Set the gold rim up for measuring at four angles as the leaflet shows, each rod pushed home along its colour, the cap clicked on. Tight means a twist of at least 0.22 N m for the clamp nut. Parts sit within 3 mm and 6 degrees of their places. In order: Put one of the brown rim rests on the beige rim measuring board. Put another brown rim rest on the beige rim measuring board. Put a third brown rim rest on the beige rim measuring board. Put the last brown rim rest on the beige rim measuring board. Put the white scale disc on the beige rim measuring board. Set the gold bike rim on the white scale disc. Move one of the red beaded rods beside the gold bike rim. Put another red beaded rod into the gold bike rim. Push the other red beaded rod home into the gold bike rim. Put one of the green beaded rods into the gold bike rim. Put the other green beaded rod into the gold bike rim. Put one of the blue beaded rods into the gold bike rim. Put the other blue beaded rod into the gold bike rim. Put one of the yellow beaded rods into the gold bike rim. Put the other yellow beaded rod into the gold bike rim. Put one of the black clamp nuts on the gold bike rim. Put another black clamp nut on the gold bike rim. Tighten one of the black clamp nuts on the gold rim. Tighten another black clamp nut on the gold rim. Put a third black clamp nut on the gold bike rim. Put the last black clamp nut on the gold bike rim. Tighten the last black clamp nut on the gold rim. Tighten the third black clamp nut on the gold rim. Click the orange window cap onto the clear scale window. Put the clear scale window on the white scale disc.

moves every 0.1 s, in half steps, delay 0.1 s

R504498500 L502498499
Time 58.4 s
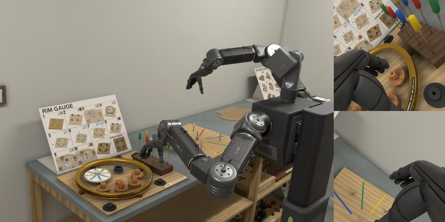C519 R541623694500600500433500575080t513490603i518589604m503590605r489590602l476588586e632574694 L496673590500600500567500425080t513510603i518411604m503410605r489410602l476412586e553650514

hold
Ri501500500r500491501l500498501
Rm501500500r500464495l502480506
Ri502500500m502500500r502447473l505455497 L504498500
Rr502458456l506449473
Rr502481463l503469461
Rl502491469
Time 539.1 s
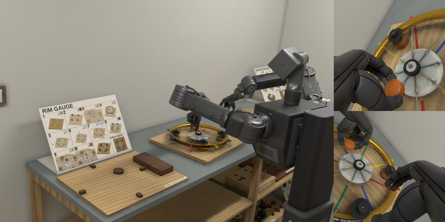C519 R591656716500600500415500553050t513508605i520570606m505571605r491534555l482533550e683601710 L548678706500600499524499403022t513479604i519444605m505444605r492464547l482465542e522611615

R567458495 L535512561
R533478496 L517506527503496501500
L503500507
hold
hold
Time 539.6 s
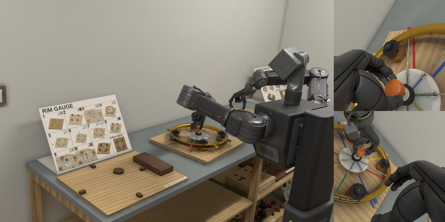C519 R602649715500600499416501553050t513508605i520570606m505571605r491534555l482533550e697601706 L554680716500600500527500404022t513479604i519444605m505444605r492464547l482465542e530614627

hold
L501500497501500497500
L500506496502500495500
L498510494501500493500
L498514494
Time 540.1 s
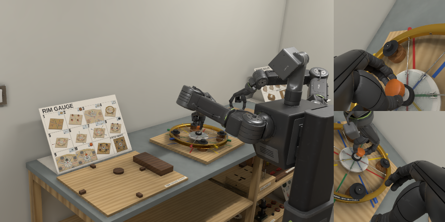C519 R602649716501600499416501554050t513508605i520570606m505571605r491534555l482533550e697601706 L554680716501600500527500404022t513479604i519444605m505444605r492464547l482465542e530615627

L499514496
L499514498
L499514498
L501514497
L501514497
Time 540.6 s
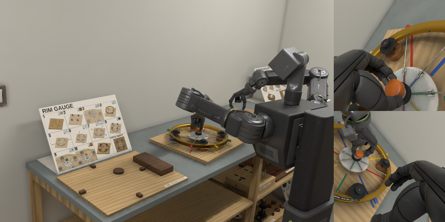C519 R602649715501600499416501554050t513508605i520570606m505571605r491534555l482533550e697601706 L554683716503600500527500404022t513479604i519444605m505444605r492464547l482465542e529617627

L500516496
L500514496
hold
R499500498
L499508498
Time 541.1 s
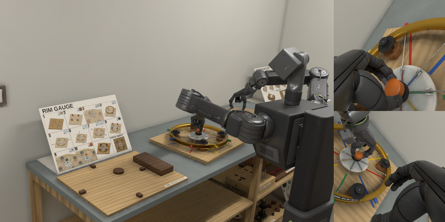C519 R602649715501600499416501554050t513508605i520570606m505571605r491534555l482533550e697601706 L554685716503600501527500404022t513478604i519444605m505444605r492464547l482465542e529618627

hold
hold
hold
L499500498500500500500
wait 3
L499498498
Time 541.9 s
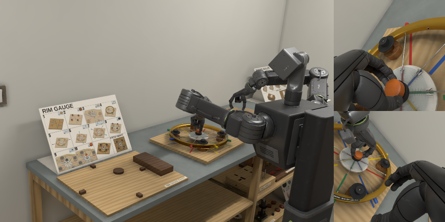C519 R602649715501600499416501554050t513508605i520570606m505571605r491534555l482533550e697601706 L554685716503600501528500404022t513479604i519444605m505445605r492464547l482465542e529619627

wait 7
Lt500486497i500507498m500504499
Lt500493499i500503499m500502500
Lt500500499i499500500m500500499
Lt500501500i499499500m500499500
Lt500501500i500498500m500498500
Lt500501500i500497500m500497500
Lt500502500i500496500m500496500
Lt500508500i500491500m500490500r500502502l500501501
Lt500507500r500501505l500502504
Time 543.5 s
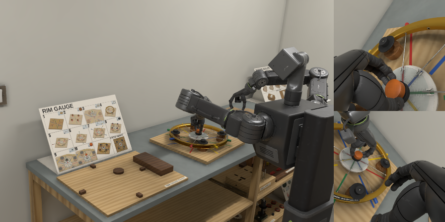C519 R602649715501600499416501554050t513508605i520570606m505571605r491534555l482533550e697601706 L554685716503600501528500404029t513483604i519441605m505441605r492464547l482465542e529618627

Lt500504500r500501504l500501503
Ll501501505
Lr500500502
Ll500500502
L500484496r500500502l500500501
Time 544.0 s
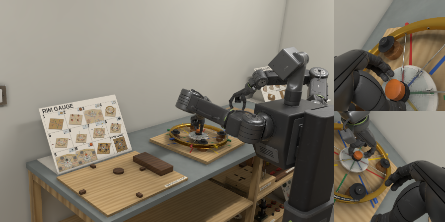C519 R602649715501600499416501554050t513508605i520570606m505571605r491534555l482533550e697601706 L554685716503600501527500404043t513489604i519433605m505433605r492466552l482467548e529618627

L501460493r500500502l500500501
L499438475
L494428448r500500502l500500501
L491424424
L486424406e460448421
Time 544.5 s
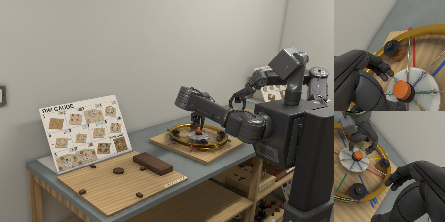C519 R602649716501600499416501554050t513508605i520570606m505571605r491534555l482533550e697601706 L554678714502600501528500404043t513489604i519433605m505432605r492466554l482467549e528614624

L485426398
L486428396
L486428396
L488428395
L489442414
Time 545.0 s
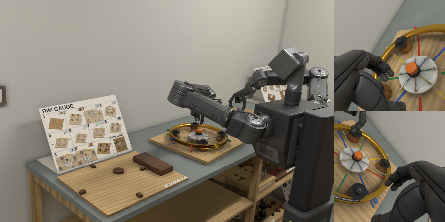C519 R602649715501600499416501553050t513508605i520570606m505571605r491534555l482533550e697601706 L551663695502600502528501404043t513489604i519433605m505432605r492466555l482467550e519605607

L494462442
hold
hold
hold
hold
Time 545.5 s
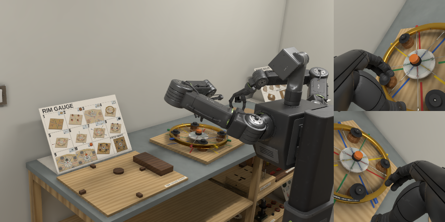C519 R602649715501600499416501554050t513508605i520570606m505571605r491534555l482533550e697601706 L549656685503600501527501404043t513489604i519433605m505432605r492466555l482467550e517602596

hold
hold
hold
L499500498
hold
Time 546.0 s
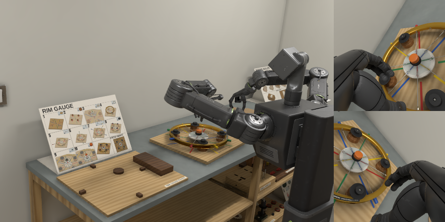C519 R602649715501600499416501554050t513508605i520570606m505571605r491534555l482533550e697601706 L549656684503600501528500404043t513489604i519433605m505432605r492466555l482467550e517602596

hold
hold
hold
hold
hold
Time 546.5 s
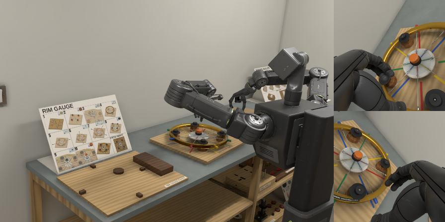C519 R602649715501600499416501554050t513508605i520570606m505571605r491534555l482533550e697601706 L549656685503600501527500404043t513489604i519433605m505432605r492466555l482467550e517602596

done
